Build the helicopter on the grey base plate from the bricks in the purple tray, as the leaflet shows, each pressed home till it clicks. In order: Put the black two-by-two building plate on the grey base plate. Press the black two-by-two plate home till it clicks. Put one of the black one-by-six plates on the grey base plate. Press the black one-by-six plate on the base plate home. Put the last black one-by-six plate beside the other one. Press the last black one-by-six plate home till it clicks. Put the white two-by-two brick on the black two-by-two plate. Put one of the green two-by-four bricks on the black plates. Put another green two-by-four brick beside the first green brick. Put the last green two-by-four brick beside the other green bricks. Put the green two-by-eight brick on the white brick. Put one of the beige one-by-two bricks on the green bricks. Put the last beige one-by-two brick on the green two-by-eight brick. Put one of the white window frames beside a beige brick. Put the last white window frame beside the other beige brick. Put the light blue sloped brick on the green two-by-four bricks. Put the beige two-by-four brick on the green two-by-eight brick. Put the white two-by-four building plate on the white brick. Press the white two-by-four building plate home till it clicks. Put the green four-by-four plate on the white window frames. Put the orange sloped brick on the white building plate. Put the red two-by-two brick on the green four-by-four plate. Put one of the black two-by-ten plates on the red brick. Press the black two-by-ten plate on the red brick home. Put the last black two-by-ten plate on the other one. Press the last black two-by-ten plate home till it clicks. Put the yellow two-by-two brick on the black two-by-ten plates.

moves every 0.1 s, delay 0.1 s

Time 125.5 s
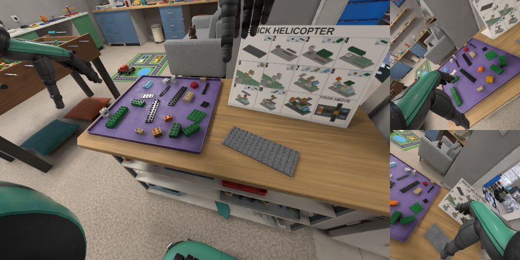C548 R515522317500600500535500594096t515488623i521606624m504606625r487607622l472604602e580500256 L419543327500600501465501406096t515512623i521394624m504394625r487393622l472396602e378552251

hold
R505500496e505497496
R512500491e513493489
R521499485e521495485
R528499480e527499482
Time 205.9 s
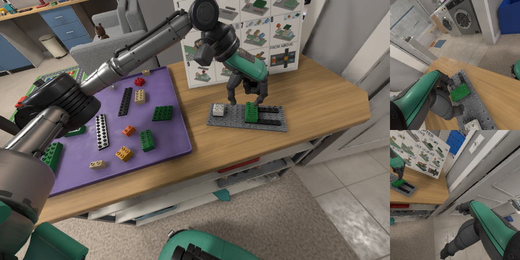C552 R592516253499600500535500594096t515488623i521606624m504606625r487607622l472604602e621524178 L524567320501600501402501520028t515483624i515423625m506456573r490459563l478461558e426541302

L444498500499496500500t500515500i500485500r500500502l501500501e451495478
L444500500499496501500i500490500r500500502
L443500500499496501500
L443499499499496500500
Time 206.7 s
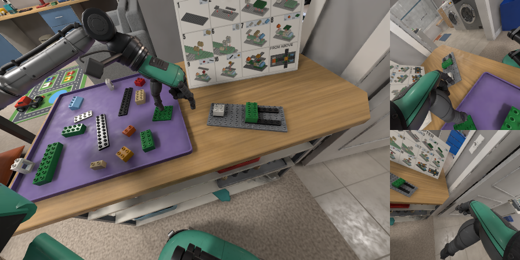C552 R592516253499600500535500594096t515488623i521606624m504606625r487607622l472604602e621524178 L476566320501600501400501508053t515500624i515407625m506456574r490459566l479461560e388534277

L443499500499496500500
L443499501500495500500
L443499501500495501500
L443499500499496501500e490486466
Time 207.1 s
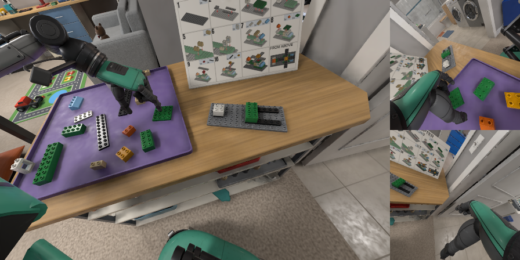C552 R593516253499600500535500594096t515488623i521606624m504606625r487607622l472604602e622524178 L452566320501600501400501501053t515500624i515407625m506456574r490459566l479461560e378524258

L443500500499496500500
L444499500499496500500
L444500500499496501500
L444499500500496501500
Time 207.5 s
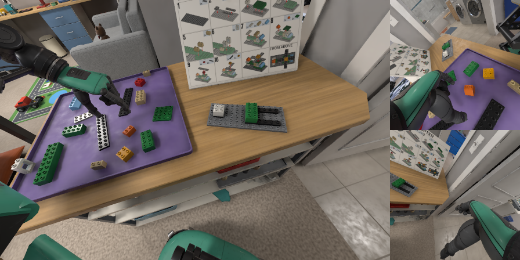C552 R593516253500600500535500594096t515488623i521606624m504606625r487607622l472604602e621524178 L427566320501600500400501495053t515500624i515407625m506456574r490459566l479461560e375519245

L443499500500495501500
L443499500500495501500
L446500500499496500500
L449503500499496500500
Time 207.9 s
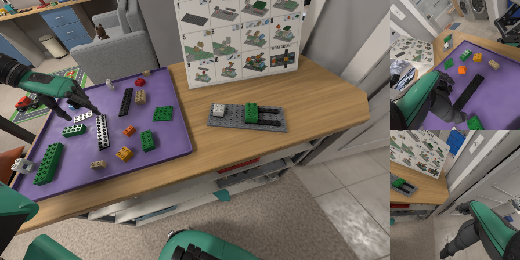C552 R593516253500600500535500594096t515488623i521606624m504606625r487607622l472604602e621524178 L403566320500600501401500488053t515500624i515407625m506456574r490459566l479461560e374516238

L458508500500497501500
L469513500500498501500
L483515500
L494514500
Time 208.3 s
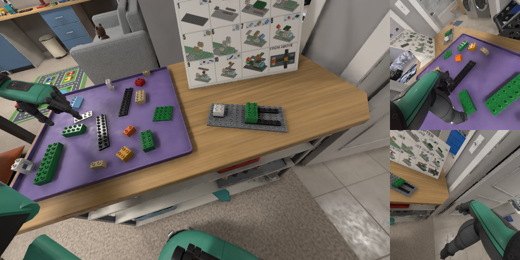C552 R593516253500600500535500594096t515488623i521606624m504606625r487607622l472604602e621524178 L386570319501600500401501484053t515500624i515407625m506456574r490459566l479461560e374516238

L499508500
hold
hold
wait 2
L500504498501499501500
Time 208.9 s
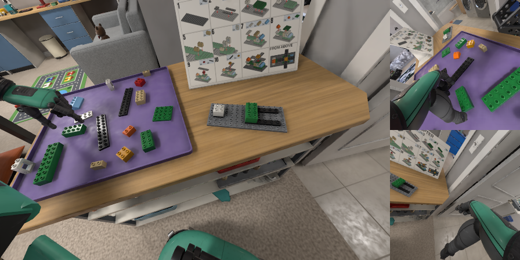C552 R593516253500600500535500594096t515488623i521606624m504606625r487607622l472604602e621524178 L386573319500600500401500484053t515500624i515407625m506456574r490459566l479461560e374517238

L500508497
L499511497501500501500
L499513499
L500511500
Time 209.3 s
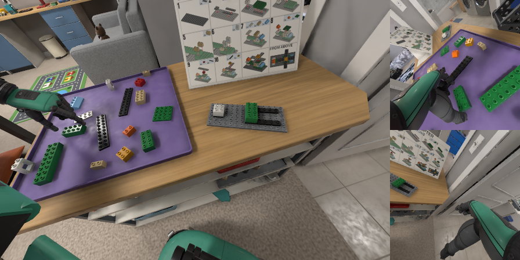C552 R593516253500600500535500594096t515488623i521606624m504606625r487607622l472604602e621524178 L385576319499600501401499483053t515500624i515407625m506456574r490459566l479461560e374516237

L500508500
hold
hold
Lt500497500i500503500
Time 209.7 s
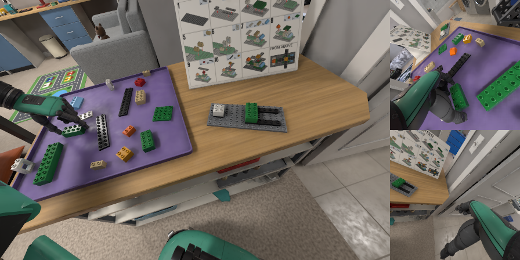C552 R593516253500600500535500594096t515488623i521606624m504606625r487607622l472604602e621524178 L385579319499600501401499484053t515500624i515408625m506456574r490459566l479461560e374517237

Lt500495500i500505500
Lt500495500i500505500
Lt500495500i500505500
Lt500495500i500505500
Lt500495500i500505500
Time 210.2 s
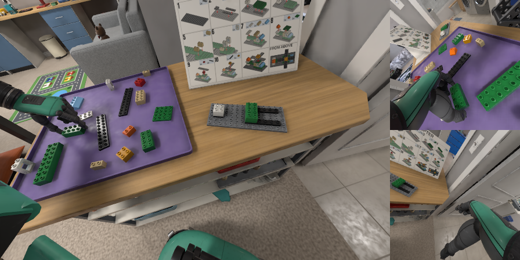C552 R593516253500600500535500594096t515488623i521606624m504606625r487607622l472604602e621524178 L385579319499600501401499484045t515494624i515413625m506456574r490459566l479461560e374517237

Lt500496500i500505500
Lt500494500i500507500
Lt501479498i502521498m500500497r500500498l500500498
Lt503464493i504534492r500500497
Lt503460491i504538490m500500497l501500497
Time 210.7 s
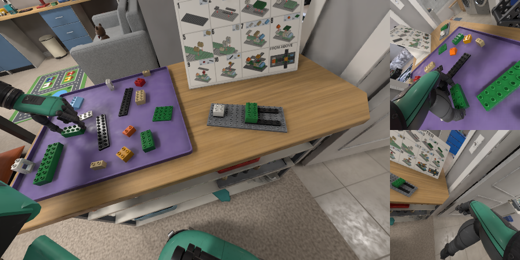C552 R593516253500600500535500594096t515488623i521606624m504606625r487607622l472604602e621524178 L385579319499600501401499484038t515490624i515418625m506456572r490459564l479461558e374517237

Lt503460490i504539489m500500497r500500497
Lt503460490m500500497r500500497l501499497
Lm500500497
Lm500500497r500499497l500500498
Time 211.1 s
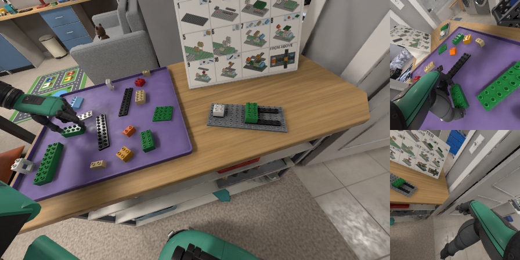C552 R593516253500600500535500594096t515488623i521606624m504606625r487607622l472604602e621524178 L385579319499600501401499484038t515490624i514418625m506456569r490459561l479460555e374517237

L500499500m500500497l500500498
L501491500
L502481501500499500500m500500497r500499497l500499498
L506471503500498500500
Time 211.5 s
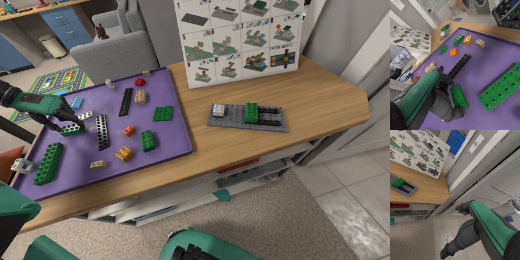C552 R593516253500600500535500594096t515488623i521606624m504606625r487607622l472604602e621524178 L386577319499600501401499483038t515490624i514418625m506456566r490459559l479460553e374517237

L514468507500497500500
L527473515500494500500m500499499r500499499l500499499
L539482522500491500500
L545490526500490500500
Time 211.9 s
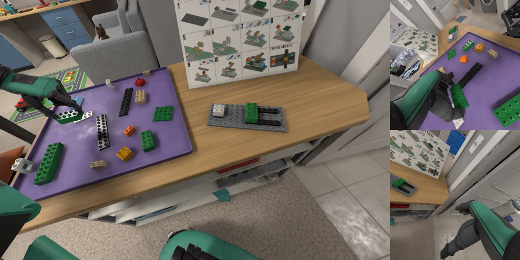C552 R593516253500600500535500594096t515488623i521606624m504606625r487607622l472604602e621524178 L394565324498600501403499476038t515490624i514418625m506456563r490458556l478459551e374516238

L547495527500490500500
L548497527500490500500
L548497527500489499500
L548498527501489499500
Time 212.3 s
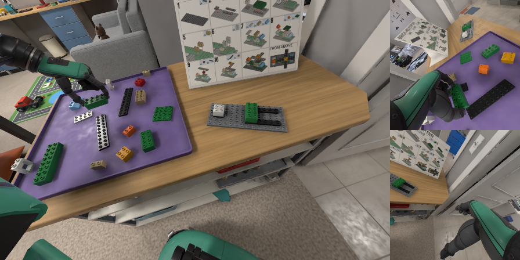C552 R593516253500600500535500594096t515488623i521606624m504606625r487607622l472604602e621524178 L414563335498600500407498462038t515490624i514418625m506455563r490457556l478458551e375518246

L548498526501489500500
L550498524501489500500
L551498522501489500500
L552498519501490500500
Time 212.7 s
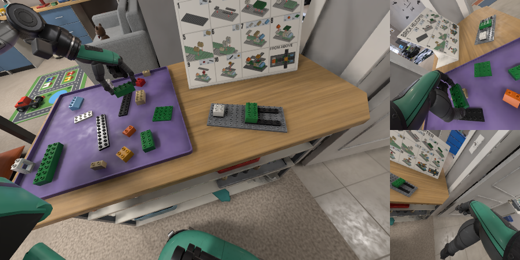C552 R593516253500600500535500594096t515488623i521606624m504606625r487607622l472604602e621524178 L438562347499600499416499446038t515490624i514418625m506455563r490457556l478458551e379526263

L553498515501490500500
L553498510501489500500t502460490
L554498506501489500500e521511530
Re500501501 L555498501501489500500e523509529
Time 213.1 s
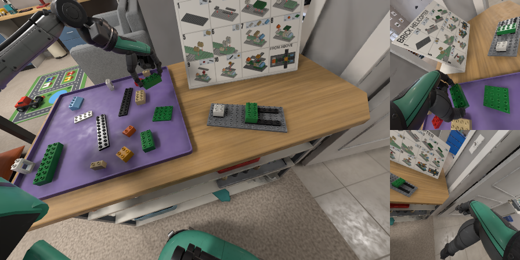C552 R593516253500600500535500594096t515488623i521606624m504606625r487607622l472604602e621524178 L458561351499600499424499435038t515490624i514418625m506455563r490457556l478458551e385533273

L555498497501490500500
L554499492501490500500
L553499488501489500500
L552499484500489500500
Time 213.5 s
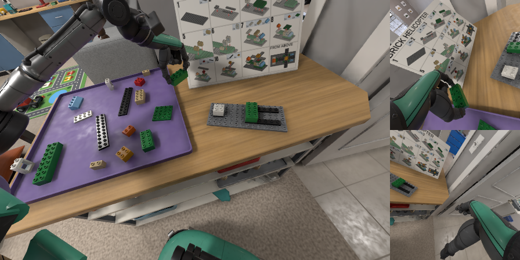C552 R592516253500600500535500594096t515488623i521606624m504606625r487607622l472604602e621524178 L481560349499600500435499424038t515490624i514418625m506455563r490457556l478458551e396537285

L551499480500489500500
L549499476501489500500e534502521
L548500474501490500500e537500519
L547500473500490500500e541501518
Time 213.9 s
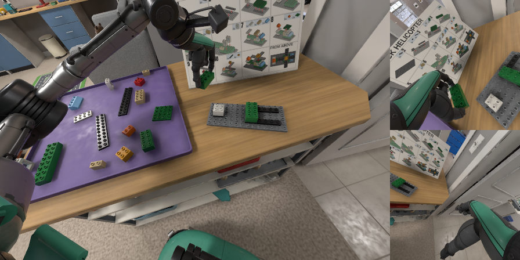C552 R593516253500600500535500594096t515488623i521606624m504606625r487607622l472604602e621524178 L505560339499600500450499413038t515490624i514418625m506455563r490457556l478458551e415539298

L547500473500490500500e545501517
L546500473500490500500e548500515
L545499474500490500500e549499511
L541499476501490499500e547498507
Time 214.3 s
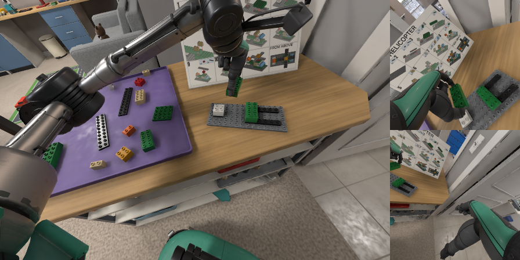C552 R592516253500600500535500594096t515488623i521606624m504606625r487607622l472604602e621524178 L523560329499600499462499408038t515490624i514418625m506455563r490457556l478458551e430539303

L538501477501491499500e544497503
L533504480500493500500
L528507483500494500500
L518515489500496500500
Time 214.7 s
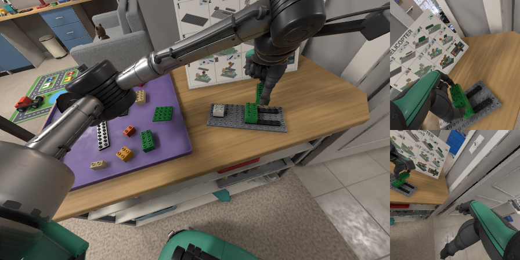C552 R593516253500600500535500594096t515488623i521606624m504606625r487607622l472604602e621524178 L539562320500600500474500403038t515490624i514418625m506455563r490457556l478458551e449539305

L509520495
L503521498
L500518499
L499514500
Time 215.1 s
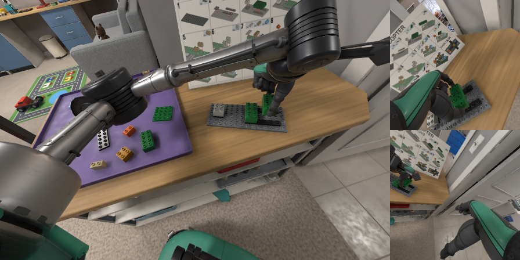C552 R593516253500600500535500594096t515488623i521606624m504606625r487607622l472604602e621524177 L543570318500600500476500403038t515490624i514418625m506455563r490457556l478458551e454542304

L499509500500499500500
L500504500
hold
Lt501460490i505539489
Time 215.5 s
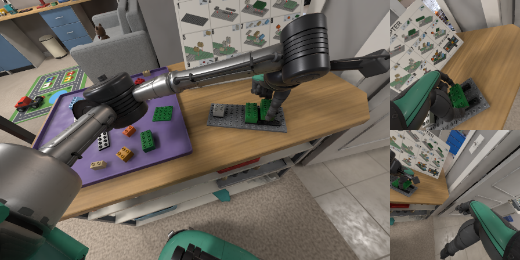C552 R593516253500600500535500594096t515488623i521606624m504606625r487607622l472604602e621524177 L543573318500600500477500403038t515490624i514418625m506455563r490457556l478458551e454544303

hold
L499500500
L497502499
L494503498500500499500
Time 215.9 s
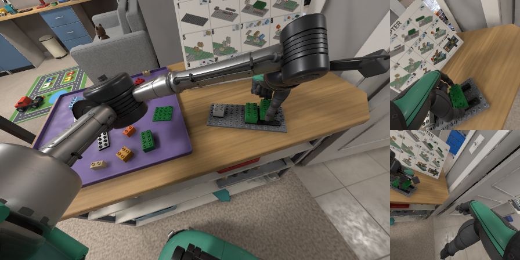C552 R593516253500600500535500594096t515488623i521606624m504606625r487607622l472604602e621524177 L542573318500600500477500403038t513490624i513418625m506455563r490457556l478458551e454545303

L494504499
L496504501
L498504502
L499504501
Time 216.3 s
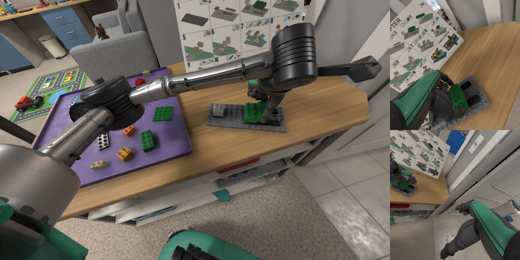C552 R593516253500600500535500594096t515488623i521606624m504606625r487607622l472604602e621524177 L540575318501600500477500403038t513490624i513418625m506455563r490457556l478458551e451546303

L500504500
L500504500e498499501
L500505500
L500506500
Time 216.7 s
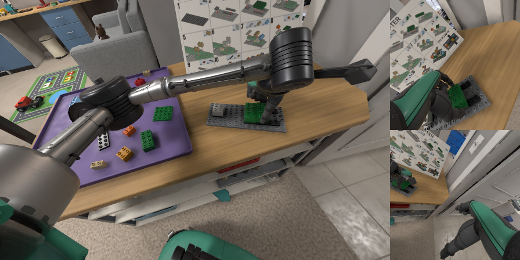C552 R593516253500600500535500594096t515488623i521606624m504606625r487607622l472604602e621524178 L540576318501600500477500403038t513490624i513418625m506455563r490457556l478458551e451546304

L500508500
L500509500
L500509500
L500510500
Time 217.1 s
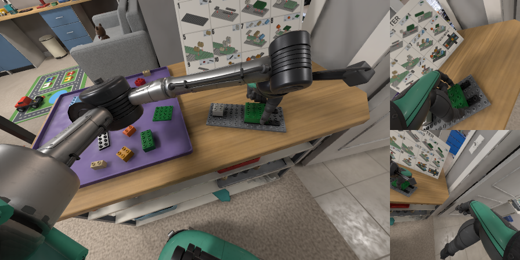C552 R593516253500600500535500594096t515488623i521606624m504606625r487607622l472604602e622524178 L541577318501600500477500403038t513490624i513418625m506455563r490457556l478458551e450546304

hold
Lt505460490
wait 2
L500507500t502479497i503520497
L500505499t499500500i500500501
L500504499t500501500i500499500
L500502500
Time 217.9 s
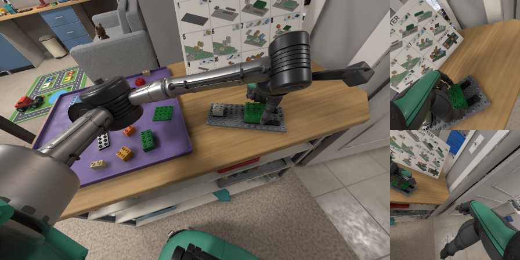C552 R593516253500600500535500594096t515488623i521606624m504606625r487607622l472604602e621524178 L540578318500600499477500403041t513492624i513416625m506455563r490457556l478458551e450546303

L500498500t500501500i500500499
Lt500501500i500499500
Lt501505500i501495500m500501503r500501502l500501501
Lt502503500i502495501m500501507r500501504l501503503
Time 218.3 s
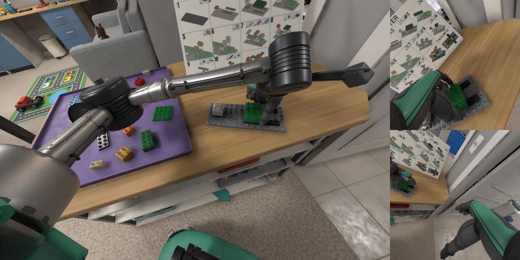C552 R592516253500600500535500594096t515488623i521606624m504606625r487607622l472604602e621524178 L540578318500600500477500403043t513493624i513415625m506455563r490457556l478458551e450546303

Lt502501500i502498500m500502507l501502505
Lt501501500i501498500m500500506r500501507l500501503
L500498500t500502500i500498500m500500505r500501505l500500502
L500495500t500502500i500497500r500501505l500500502
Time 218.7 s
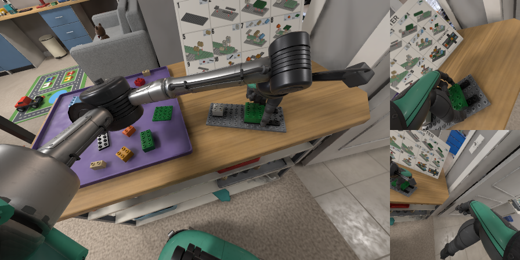C552 R592516253500600500535500594096t515488623i521606624m504606625r487607622l472604602e621524178 L540577318501600500477500403048t515496624i515410625m506457572r490459564l478461556e450546303

L500487500
L498481499500502500500
L492480498500508500500l501500502
L484483497500514500500t500502500i500499500
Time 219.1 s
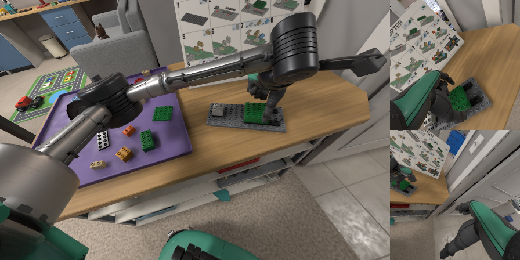C552 R592516253500600500535500594096t515488623i521606624m504606625r487607622l472604602e621524178 L540572318501600500475500403050t515497624i515408625m506457574r490460566l478461557e450544304

L479488496500517500500e467495501
L477493496500518500500l500500501e463497498
L477497496499519500500e463500495
L478498495499520500500e463501493
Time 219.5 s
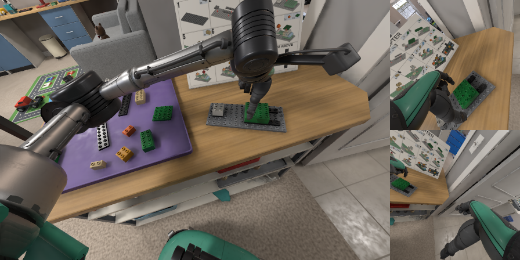C552 R593516253500600500535500594096t515488623i521606624m504606625r487607622l472604602e621524178 L531567316500600500451500413052t514499624i515408625m506457574r490460566l479461559e438543304

L478500495499519500500e464501492
L478499496500519500500
L477500496500519500500
L477499496499519500500
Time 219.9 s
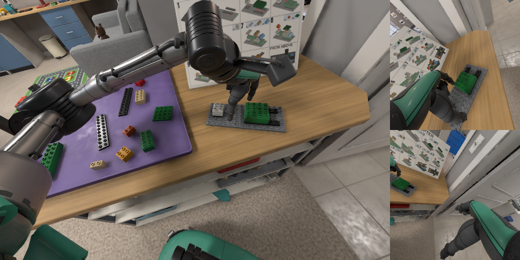C552 R593516253499600500535500594096t515488623i521606624m504606625r487607622l472604602e621524178 L520567314500600500426501433052t514499624i515408625m506457574r490460566l479461559e419543299

L477499496499519500500
L478499496499519500500
L478499496499519500500
L477499496499519500500
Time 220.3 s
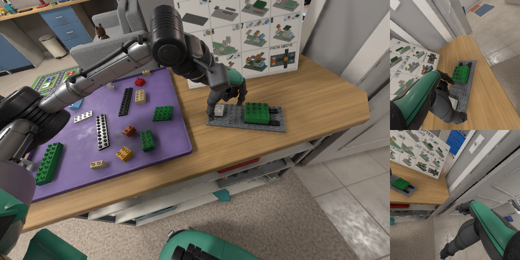C552 R593516253499600500535500594096t515488623i521606624m504606625r487607622l472604602e621524178 L512567313500600500411500454052t514499624i515408625m506457574r490460566l479461559e410542295

L477499496500519500500
L478499496500519500500
L478500496499519500500
L477500496499519500500
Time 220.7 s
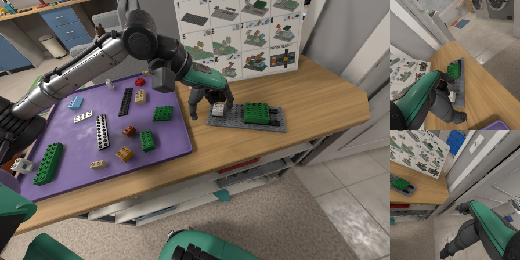C552 R593516253500600500535500594096t515488623i521606624m504606625r487607622l472604602e621524178 L502566311500600500402500481052t514499624i515408625m506457574r490460566l479461559e400541288

L477499496500519500500
L477499496500519500500
L478499496499520500500
L478500496499520500500
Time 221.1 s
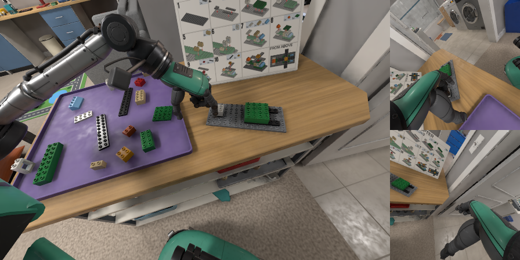C552 R593516253500600500535500594096t515488623i521606624m504606625r487607622l472604602e621524178 L492566309501600500400501509052t514499624i515408625m506457574r490460566l479461559e394539283

L478500496500519501500
L477500496500519501500
L477499496500519500500
L478499496499519500500
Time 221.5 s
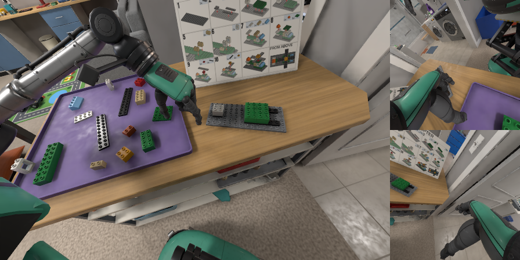C552 R593516253500600500535500594096t515488623i521606624m504606625r487607622l472604602e621524178 L483566308500600500407500537052t514499624i515408625m506457574r490460566l479461559e391538280

L478499496499519501500e497496498
L477499496500519501500
L477499496500519501500
L478500496499519500500
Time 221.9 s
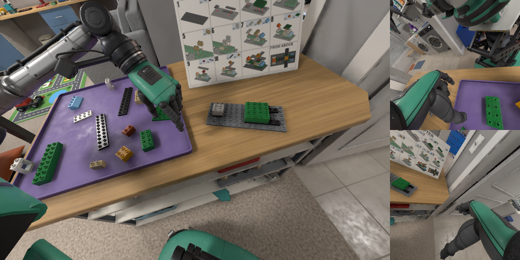C552 R592516253500600500535500594096t515488623i521606624m504606625r487607622l472604602e621524178 L473565305500600500421500562052t514499624i515408625m506457574r490460566l479461559e389536278

L478500496499520500500
L478500496500519501500
L477501496500519501500
L477504496500519501500
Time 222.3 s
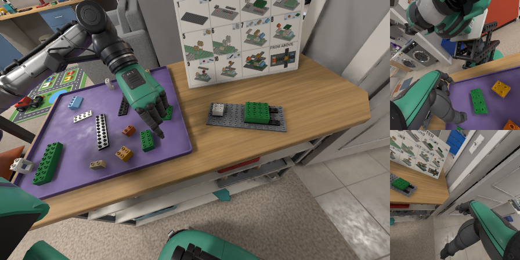C552 R592516253500600500535500594096t515488623i521606624m504606625r487607622l472604602e621524178 L462565303500600500445500584052t514499624i515408625m506457574r490460566l479461559e388536277

L479508496500518501500
L481512497500517500500
L488513498499511500500
L495513499500505501500
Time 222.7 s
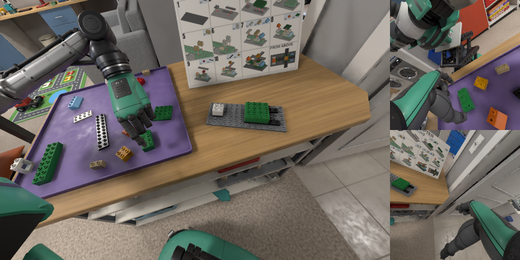C552 R592516253500600500535500594096t515488623i521606624m504606625r487607622l472604602e621524178 L455569302501600500465500594052t514499624i515408625m506457574r490460566l479461559e387536275

L499508499
hold
hold
L501504501500499499500
